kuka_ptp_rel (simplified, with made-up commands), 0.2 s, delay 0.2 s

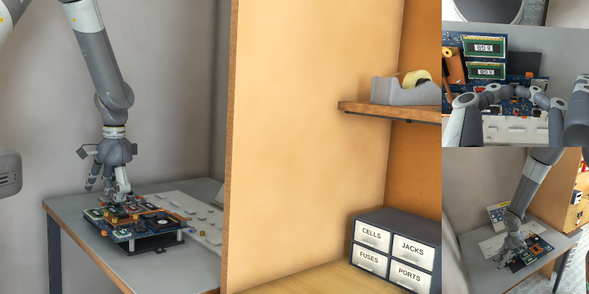R joints 3 32 -2 122 -5 30 -74, 505 -30 61, 0 1 -100, 50 86 1, 1, tips 0 -15 158, 30 121 160, 0 9 160, -30 121 161. Torso joints 780. Base. Camera -464 -777 437, 90 40 -18, 41 -91 4

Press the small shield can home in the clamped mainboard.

PTP_REL {A1 0.08, A2 0.95, A3 0.10, A4 -0.23, A5 0.20, A6 -0.78, A7 0.21}
GRIP(0.5)
SET_thumb({thumb_x 0.0, thumb_y -2.5, thumb_z -0.9})
SET_index({index_x 0.0, index_y -1.5, index_z 1.3})
SET_ring({ring_x 0.0, ring_y -0.9, ring_z 0.6})
